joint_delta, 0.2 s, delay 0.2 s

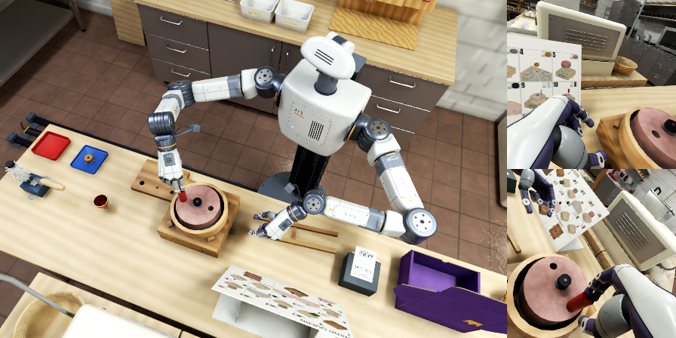R joints 69 55 -43 98 88 -82 -10, 570 -257 1090, 3 2 -100, 68 73 4, 31, tips 15 25 125, 24 71 126, 6 69 126, -10 40 66, -22 39 59. L joints 85 50 -89 125 38 -48 122, 534 33 1038, 14 -75 -65, -98 -18 0, 25, tips 15 -19 124, 15 -74 125, 6 -43 74, -10 -41 66, -21 -39 60. Torso joints 680. Base. Camera 937 243 2134, -46 -26 -85, -55 83 4

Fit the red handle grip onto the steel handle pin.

R515494503495505482507502t500500500i500499499m500505503r500500500l500500500 L501501500500501500500501t500500500i500500500m500500500r500500500l500500500 B500500500
